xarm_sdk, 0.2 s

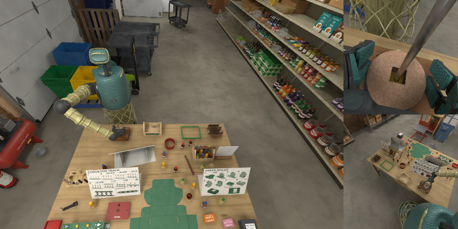R 481 3 123, -77 21 -60, 27 96 0, 89. Base. Camera 1571 180 1518, -61 25 -75, 31 95 6
arm.set_servo_cartesian([480.8, 3.3, 123.2, -179.6, -53.5, 164.0])
arm.set_gripper_position(678)
base.move(0.0, 0.0, 0.0)

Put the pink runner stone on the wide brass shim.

arm.set_servo_cartesian([478.1, 5.1, 123.0, -179.7, -53.6, 164.1])
arm.set_gripper_position(587)
